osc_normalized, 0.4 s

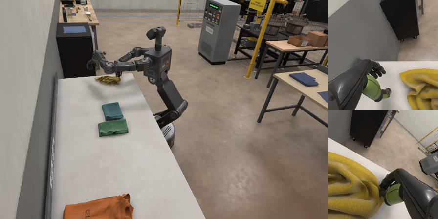R 463 87 836, -3 5 -100, 60 -80 -6, 4, tips 16 42 121, 20 60 124, 4 62 124, -13 60 122, -28 62 109. L 599 284 963, -4 0 -100, -100 8 4, 44, tips 15 -17 124, 21 -76 125, 4 -77 125, -13 -77 121, -28 -79 109. Base. Camera -919 1856 2001, 33 -75 -58, -89 -45 8

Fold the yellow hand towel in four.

[-0.010, 0.009, -0.002, 0.003, 0.008, 0.005, 1.00, 0.000, 0.012, -0.004, 0.002, -0.014, 0.001, 0.001, -0.016, -0.003, 0.000, -0.016, 0.000, 0.000, -0.017, 0.000, 0.000, 0.000, 0.000, 0.000, 0.000, 0.000, 0.08, 0.000, 0.000, 0.000, 0.000, 0.000, 0.000, 0.000, 0.000, 0.000, 0.000, 0.000, 0.000, 0.000, 0.000, 0.000, 0.000, 0.000, 0.000]
